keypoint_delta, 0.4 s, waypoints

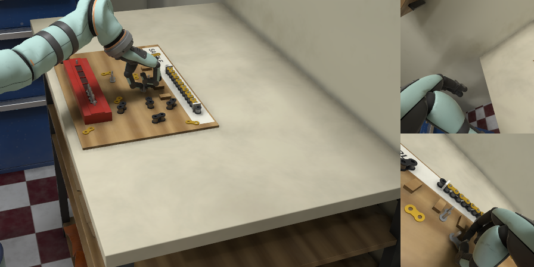R -102 583 1094, 0 100 0, 99 0 15, 0, tips 15 30 90, 16 44 92, 6 37 59. L -416 251 1427, 0 100 0, -73 0 -69, 81, tips 13 10 103, 18 -89 104, 3 -90 105. Camera 1426, 2 54 84, 100 -4 0

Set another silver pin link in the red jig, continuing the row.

R454474488t501503499i501497498m500500497 L500500500500500500500499500
